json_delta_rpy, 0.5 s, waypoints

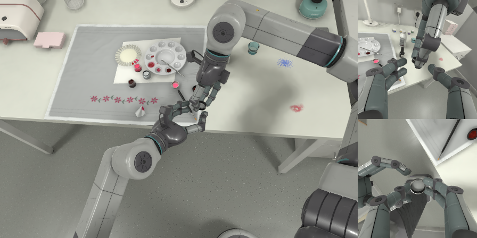R 471 -413 200, 5 42 -91, -11 -90 -42, 25, tips 0 -21 145, 12 20 146, -12 21 146. L 476 -381 199, -11 -90 -42, -98 2 22, 43, tips 0 31 146, 12 -29 147, -12 -29 147. Camera 290 -124 855, 29 -30 -91, -85 -52 -10

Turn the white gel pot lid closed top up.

{"right": {"position": {"x": -0.1, "y": -0.1, "z": 0.0}, "grip": 0.08, "thumb": {"thumb_x": 0.0, "thumb_y": 9.5, "thumb_z": -3.0}, "index": {"index_x": 0.0, "index_y": -7.0, "index_z": -2.2}, "middle": {"middle_x": 0.0, "middle_y": -7.8, "middle_z": -2.1}}, "left": {"position": {"x": -4.9, "y": -22.3, "z": -9.7}, "grip": 0.23, "thumb": {"thumb_x": 0.0, "thumb_y": -4.5, "thumb_z": -1.0}, "index": {"index_x": 0.0, "index_y": 4.4, "index_z": -1.0}, "middle": {"middle_x": 0.0, "middle_y": 4.4, "middle_z": -1.0}}}
